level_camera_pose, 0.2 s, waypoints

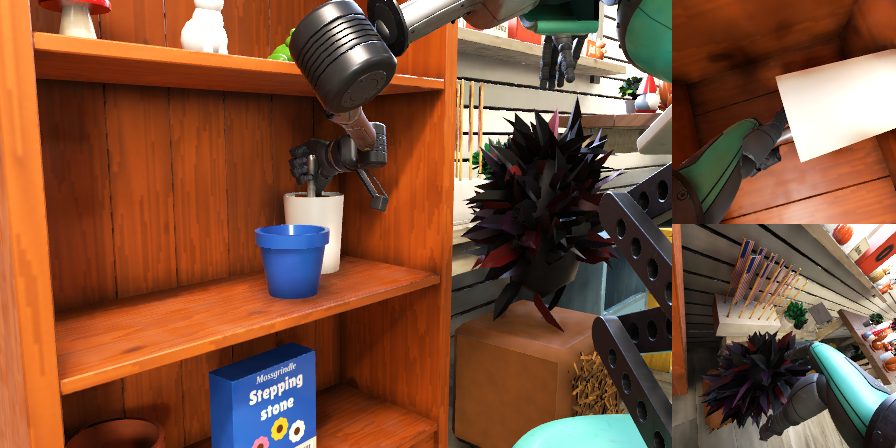R 409 -108 1081, 0 100 0, 1 0 100, 96, tips 15 -12 123, 21 106 124, 4 106 125, -13 107 122, -28 104 102. L -104 83 1096, -92 37 13, -9 13 -99, 0, tips 64 -96 79, 22 -37 60, 5 -41 66, -12 -41 59, -29 -45 51. Camera 660, 0 15 99, 100 1 0
R602473520500600500501500600096t500500500i500500500m500500500r500500500l500500500 L474521524408537513491513401000t500500500i500500500m500500500r500500500l500500500

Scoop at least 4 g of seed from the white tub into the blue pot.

L473517520409537520491529405000t501501501i500499500m500498497r500499498
